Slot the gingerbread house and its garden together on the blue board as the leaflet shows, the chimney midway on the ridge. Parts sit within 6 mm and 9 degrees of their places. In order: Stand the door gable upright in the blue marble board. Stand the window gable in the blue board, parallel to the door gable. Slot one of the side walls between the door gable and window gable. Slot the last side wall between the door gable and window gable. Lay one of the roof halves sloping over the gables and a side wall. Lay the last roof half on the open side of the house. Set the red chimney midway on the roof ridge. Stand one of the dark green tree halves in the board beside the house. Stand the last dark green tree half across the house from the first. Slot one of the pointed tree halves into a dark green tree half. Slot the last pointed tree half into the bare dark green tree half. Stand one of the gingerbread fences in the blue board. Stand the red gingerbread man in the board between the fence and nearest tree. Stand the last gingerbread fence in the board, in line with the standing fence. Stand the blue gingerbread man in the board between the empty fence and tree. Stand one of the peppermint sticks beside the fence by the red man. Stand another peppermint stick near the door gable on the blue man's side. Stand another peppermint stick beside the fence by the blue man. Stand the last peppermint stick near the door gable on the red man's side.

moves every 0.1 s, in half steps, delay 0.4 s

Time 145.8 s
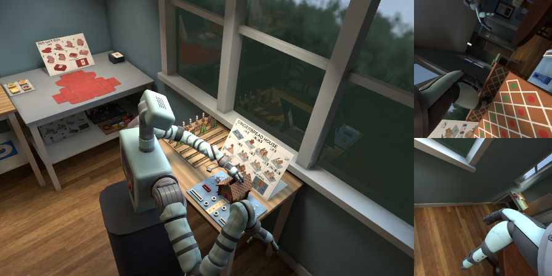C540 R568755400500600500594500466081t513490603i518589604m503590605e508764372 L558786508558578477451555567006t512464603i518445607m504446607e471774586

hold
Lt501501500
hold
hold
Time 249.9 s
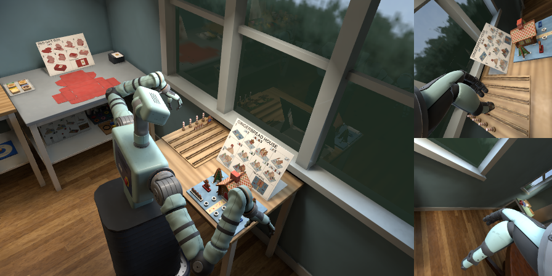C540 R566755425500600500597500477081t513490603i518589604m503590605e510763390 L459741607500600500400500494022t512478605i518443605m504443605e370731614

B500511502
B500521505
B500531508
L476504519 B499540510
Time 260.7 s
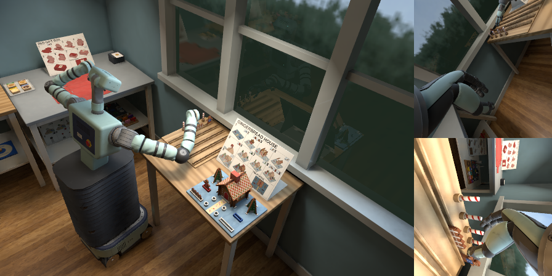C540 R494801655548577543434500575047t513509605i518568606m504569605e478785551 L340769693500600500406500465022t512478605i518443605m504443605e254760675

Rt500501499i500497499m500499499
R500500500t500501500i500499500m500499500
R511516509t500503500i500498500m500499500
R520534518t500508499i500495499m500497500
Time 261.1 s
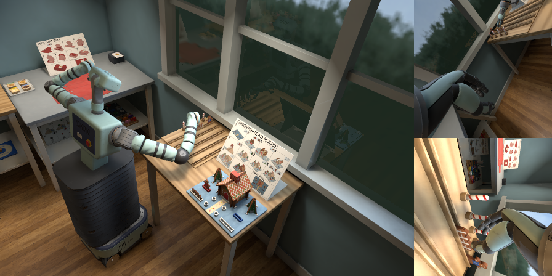C540 R495805655548577542434500575026t513520605i518558606m504558605e477787552 L340769693500600500406500465022t512478605i518443605m504443605e254760675

R523540519502500500500t500501500i500499500m500499500
R522534517i500502500m500501500
R513518508
Ri500502500m500501500
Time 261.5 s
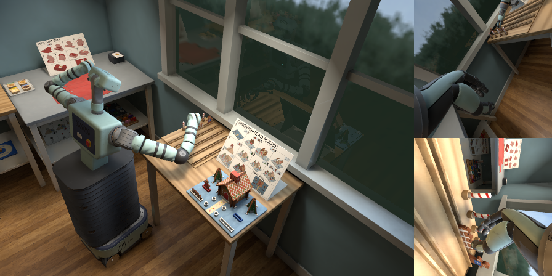C540 R497808657548577542434500575022t513522605i518556605m504556605e477788553 L339769693500600500406500465022t512478605i518443605m504443605e254760675

hold
hold
Rt500506500i500497500m500496500
Rt500505500i501496500
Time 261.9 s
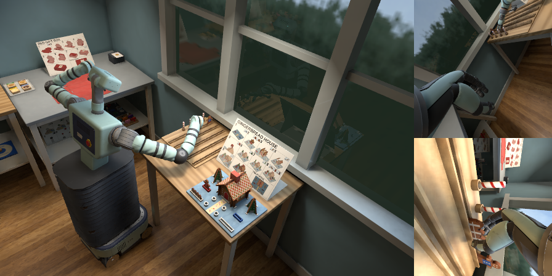C540 R500815660548577543433500575021t513523604i518556605m504556605e475792557 L340769693500600500406500465022t512478605i518443605m504443605e254760675

Rt500505500
Rt500506500i500496500m500496500
Rt501506500i500497500m500496500
Rt501507499i500497500
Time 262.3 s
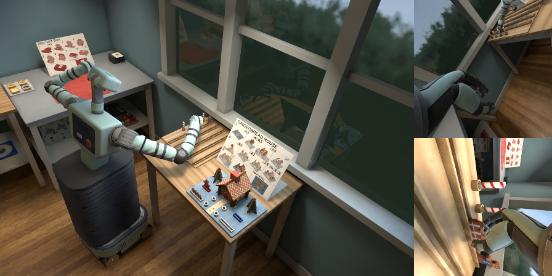C540 R500815660548577543434500575018t513525605i518555605m504555605e475792557 L340769693500600500406500465022t512478605i518443605m504443605e254760675

Ri500497500m500496500
Rt500504499i500497500m500496500
Rt500506499i499497500
Rt500509498i499497500m499496500
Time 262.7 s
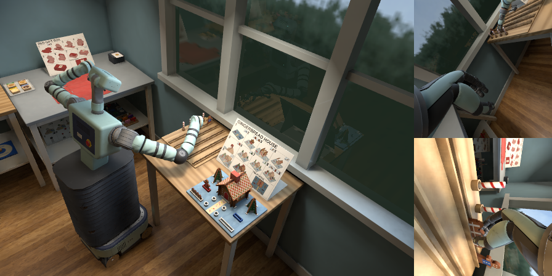C540 R500815660548577543434500575007t513531605i518551605m504550605e475792557 L340769693500600500406500465022t512478605i518443605m504443605e254760675

Rt500510497m499496499
Rt500511497i500497500m500495499
R500496498i500496500m501494498
R500484500
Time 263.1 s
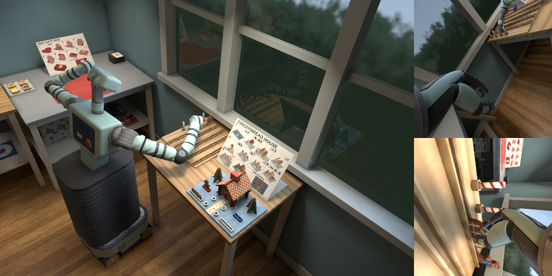C540 R500815660548577543434500575004t513532605i518549606m503548606e475792557 L339769693500600500406500465022t512478605i518443605m504443605e254760675

R500472500
R498464498
R498462496
R498474498
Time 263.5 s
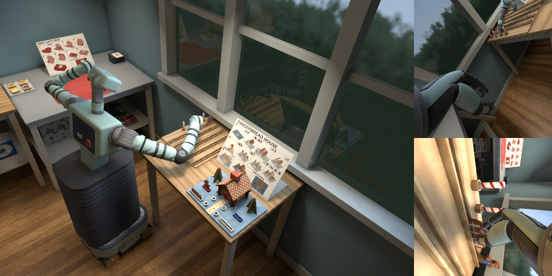C540 R500814660548577543434500575003t513533605i518549607m503549607e475792557 L340769693500600500406500465022t512478605i518443605m504443605e254760675

hold
hold
hold
R499472494
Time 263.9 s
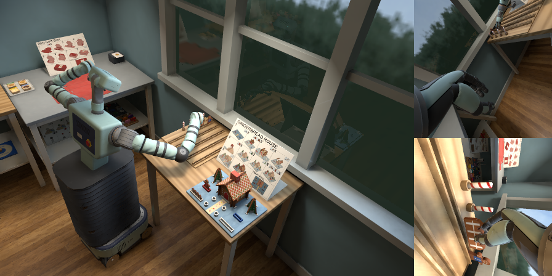C540 R500807660548577543434500575003t513534605i518549607m503548607e477789557 L340769693500600500406500465022t512478605i518443605m504443605e254760675

R501446490
R504426479
R506414465
R510414446
R514420432
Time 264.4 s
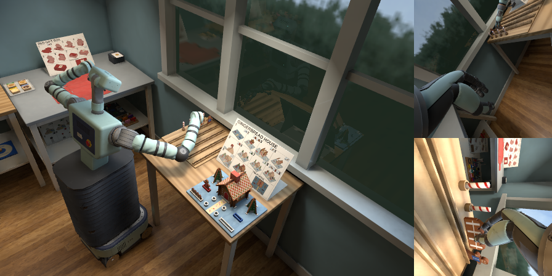C540 R500807660548577543434500575003t513534605i518549607m503548607e477787557 L340769693500600500406500465022t512478605i518443605m504443605e254760675

R517428421500502500500
R518436415500506500500
R517446411500512500500
R519452407500518500500
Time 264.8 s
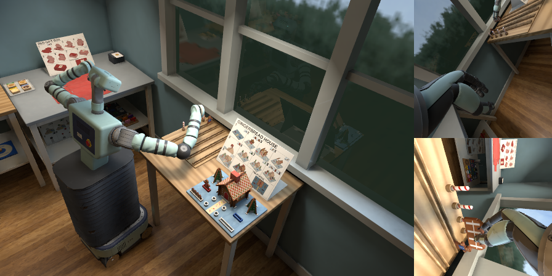C540 R502788653548576543434500575003t513534605i518549607m503548607e480777552 L340769693500600500406500465022t512478605i518443605m504443605e254760675

R520458403500522502500e478460418
R520462403500524502500e470458417
R520468401500526502500e462452416
R518472401498526502500e461470426 Le500498500
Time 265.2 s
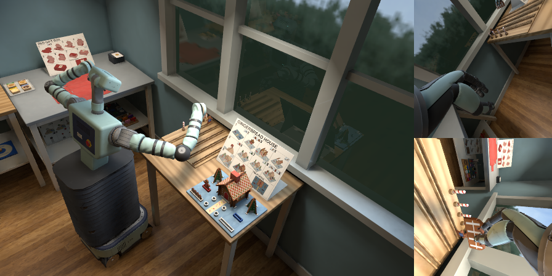C540 R506775635551576541437500578003t513534605i518549607m503548607e480768537 L340769693500600500406500465022t512478605i518443605m504443605e254760675

R518476401498526502500e469506441
R520478401500528500500
R522480399500530500500
R524484396498530500500
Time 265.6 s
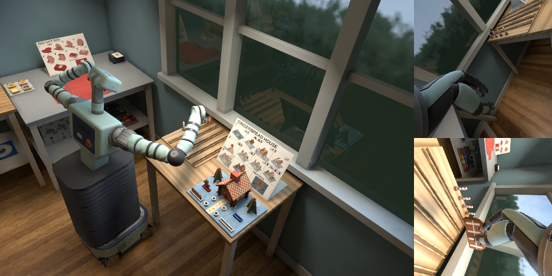C540 R510766614556576532452499588003t513534605i518549607m503548607e473758518 L340769693500600500406500465022t512478605i518443605m504443605e254760675

R521486395498530502500
R521490395500532502500
R524492396500532500500
R524494396500532500500
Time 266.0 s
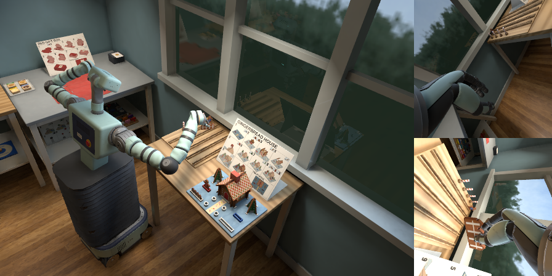C540 R515762592561577520470498596003t513534605i518549607m503548607e466763507 L340769693500600500406500465022t512478605i518443605m504443605e254760675

R521498395500534500500
R521500395500534502500
R523502394500532502500
R523504394500532500500
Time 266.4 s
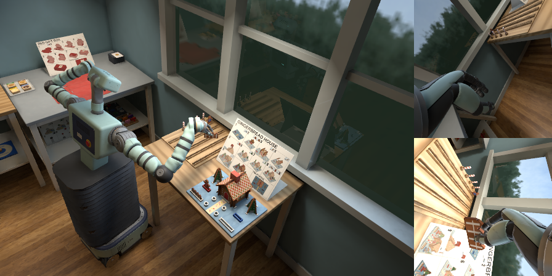C540 R519760570563577507492497600003t513534605i518549607m503548607e461770500 L340769693500600500406500465022t512478605i518443605m504443605e254760675

R523508394498532500500
R521510395498530500500
R522514397500530500500
R522518397500530500500e487522495
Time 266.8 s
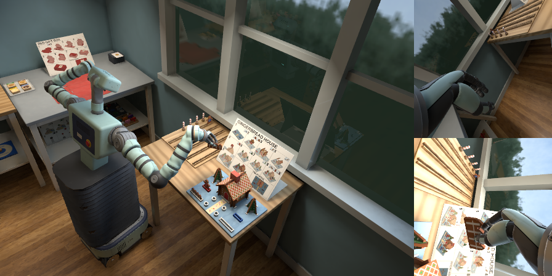C540 R524760550563578495513496599003t513534605i518549607m503548607e455775495 L340769693500600500406500465022t512478605i518443605m504443605e254760675

R522520397500528500500
R522524397500528500500
R522528397500528500500
R520532399500526500500
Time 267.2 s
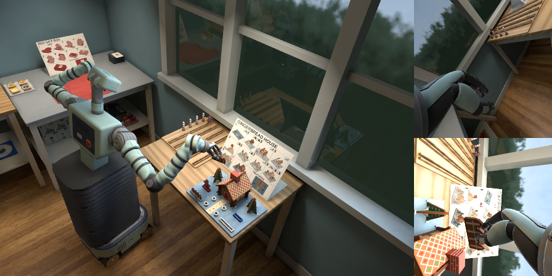C540 R529762525559578480536496593003t513534605i518549607m503548607e450779492 L340769693500600500406500465022t512478605i518443605m504443605e254760675

R518538401500524500500
R518544403498520500500
R519550407498514500500
R517558411
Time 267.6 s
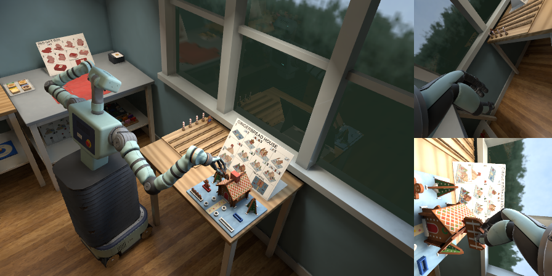C540 R534768503554578470554495584003t513534605i518549607m503548607e448783492 L340769693500600500406500465022t512478605i518443605m504443605e254760675

R514570418
R511578428
R508582447
R504582463e500530516
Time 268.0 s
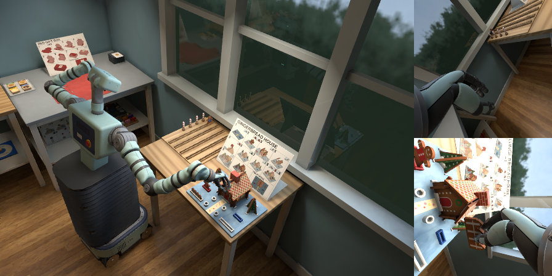C540 R538777482549579463565495576003t513534605i518549607m503548607e448785492 L340769693500600500406500465022t512478605i518443605m504443605e254760675

R500570480
R497552492500502500500
R498528496
hold
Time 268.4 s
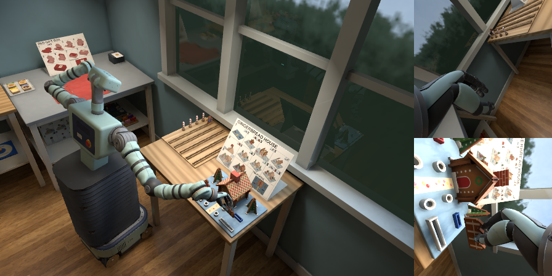C540 R542793467549579463565495576003t513534605i518549607m503548607e448788494 L340769693500600500406500465022t512478605i518443605m504443605e254760675

hold
hold
hold
hold
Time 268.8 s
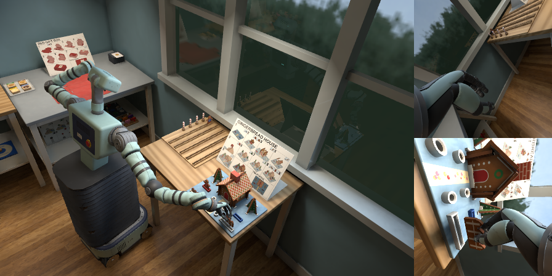C540 R542805465549579462566496575003t513534605i518549607m503548607e448793496 L340769693499600500406500465022t512478605i518443605m504443605e254760675

R496496500
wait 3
R496506498498498500500
R496518498498498502500
R496522498500498502500
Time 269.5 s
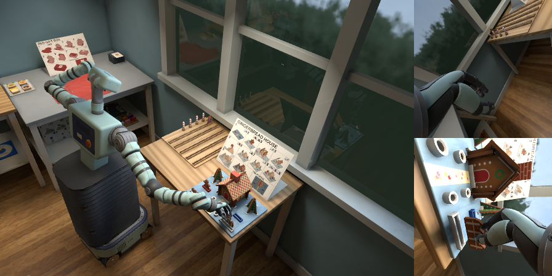C540 R542806465549579462566496575003t513534605i518549607m503548607e448793496 L340769693500600500406500465022t512478605i518443605m504443605e254760675

R496522500
R498520500
R498516498
R498508498
